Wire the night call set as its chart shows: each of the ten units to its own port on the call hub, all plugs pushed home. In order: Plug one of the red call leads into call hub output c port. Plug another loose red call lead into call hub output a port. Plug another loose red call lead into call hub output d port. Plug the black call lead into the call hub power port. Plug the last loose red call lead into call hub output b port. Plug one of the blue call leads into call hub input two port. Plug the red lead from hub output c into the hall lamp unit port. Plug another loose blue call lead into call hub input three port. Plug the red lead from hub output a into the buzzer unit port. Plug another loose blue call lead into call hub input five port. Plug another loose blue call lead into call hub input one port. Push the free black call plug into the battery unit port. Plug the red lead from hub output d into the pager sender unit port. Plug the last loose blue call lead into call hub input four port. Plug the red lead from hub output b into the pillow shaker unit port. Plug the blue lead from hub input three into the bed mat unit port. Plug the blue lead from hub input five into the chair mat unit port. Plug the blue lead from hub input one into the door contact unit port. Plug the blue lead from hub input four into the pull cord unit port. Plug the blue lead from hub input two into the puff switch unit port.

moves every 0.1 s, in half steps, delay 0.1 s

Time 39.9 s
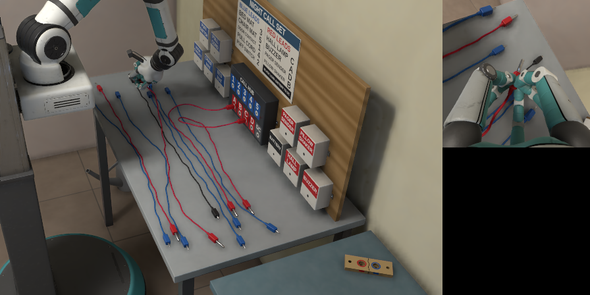C538 R437782720451571551583521551008t500488640i505498637m507508640r497513641l488490642e438644660

R572470510504538498500
R575474502504538498500
R575476496504538500500
R575482487504538500500
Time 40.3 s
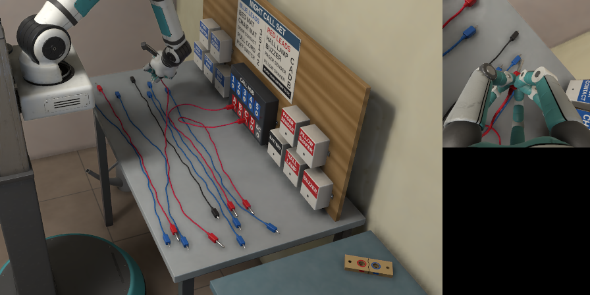C538 R454776722468570564594520526008t500488640i505498637m507508640r497513641l488490642e440640654

R574486479504538498500
R572490469504536498500
R568494460504536498500
R563500449502538499500
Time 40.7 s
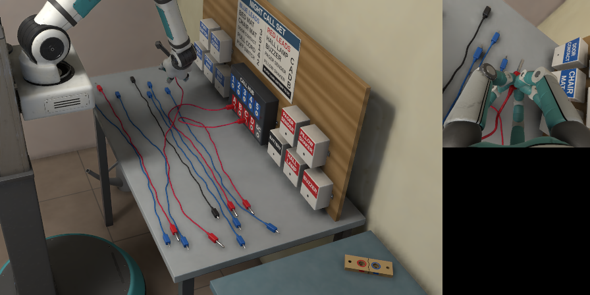C538 R470774716487568572598519500008t500488640i505498637m507508640r497513641l488490642e443639648

R558502442502538499500t500508495i490504493m490487489r507481487l518513486
R551502437504538498500t500507496i491504494m491488490r506483488l516512487
R545504433504538498500
R539506429504538500500
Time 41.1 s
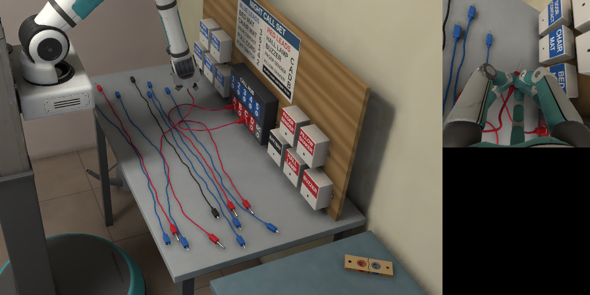C538 R482775703508566574594519473008t500488640i505498637m507508640r497514641l488490642e447638641

R536506428504538500500
R534506427502538499500
R531508426502538499500
R530508424502538499500t500508495i490504492m490487488r507481486l518513486
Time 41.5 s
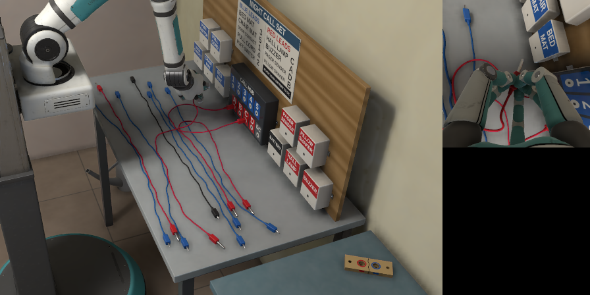C538 R491777687529565571583520448008t500488640i505498637m507508640r497514641l488490642e450638634

R530508424504538498500
R531508426504538498500
R532508427502538499500t500510493i487505489m488484485r509478483l521514482
R532510427502538499500t500513491i484506486m486482482r511476479l524515479
